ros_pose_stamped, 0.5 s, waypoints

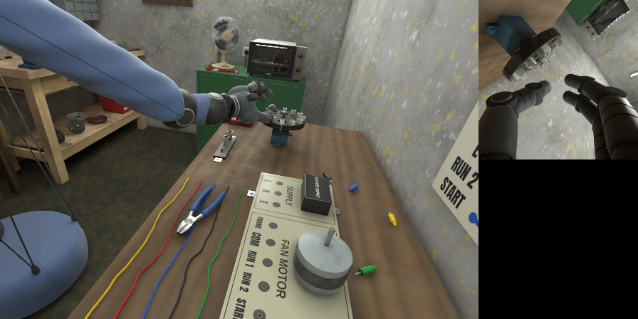R 1002 -445 171, 86 50 -11, -29 65 70, 19, tips 0 -23 177, 15 19 178, -15 19 178. Base. Camera 597 -1157 407, 36 79 -49, 93 -37 8
pose: {position: {x: 1.0016, y: -0.4448, z: 0.1706}, orientation: {x: 0.096, y: 0.740, z: 0.405, w: 0.528}}
gripper: {position: 0.0192}
thumb: {thumb_x: 0.0000, thumb_y: -0.0228, thumb_z: 0.1774}
index: {index_x: 0.0152, index_y: 0.0191, index_z: 0.1781}
middle: {middle_x: -0.0152, middle_y: 0.0189, middle_z: 0.1777}
base: {forward: 0.0000, left: 0.0000, turn_left: 0.000}

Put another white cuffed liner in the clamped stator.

pose: {position: {x: 0.9474, y: -0.4315, z: 0.1726}, orientation: {x: 0.329, y: 0.747, z: 0.459, w: 0.352}}
gripper: {position: 0.0177}
thumb: {thumb_x: 0.0000, thumb_y: -0.0208, thumb_z: 0.1769}
index: {index_x: 0.0152, index_y: 0.0196, index_z: 0.1781}
middle: {middle_x: -0.0152, middle_y: 0.0184, middle_z: 0.1778}
base: {forward: -0.0001, left: 0.0000, turn_left: 0.000}
